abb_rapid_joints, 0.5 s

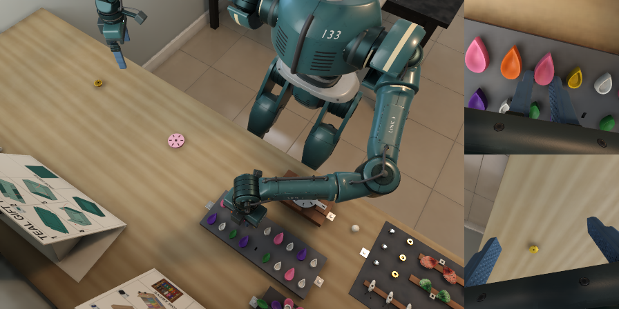R joints 121 90 -107 105 -86 103 -115, 360 -481 216, 1 0 -100, 76 65 1, 110. L joints 73 22 -83 76 74 -87 53, 527 100 30, 0 0 -100, 0 100 0, 21. Torso joints 370. Base. Camera 806 255 962, -40 -29 -87, -59 81 1
T_ROB_R: MoveAbsJ [121.0,89.5,-106.7,104.7,-86.5,103.1,-114.9], vmax, fine, tool0;
T_ROB_R: g_MoveTo 110.0;
T_ROB_L: MoveAbsJ [72.8,22.2,-82.9,76.0,74.2,-86.6,53.5], vmax, fine, tool0;
T_ROB_L: g_MoveTo 21.1;
Set_torso [370.4];
Set_base [0.0,0.0,0.0];

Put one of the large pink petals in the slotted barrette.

T_ROB_R: MoveAbsJ [121.0,89.5,-106.7,104.7,-86.5,103.1,-114.8], vmax, fine, tool0;
T_ROB_L: MoveAbsJ [75.2,27.5,-80.7,85.4,76.7,-91.1,53.4], vmax, fine, tool0;
T_ROB_L: g_MoveTo 16.2;
Set_base [0.0,-0.1,0.0];
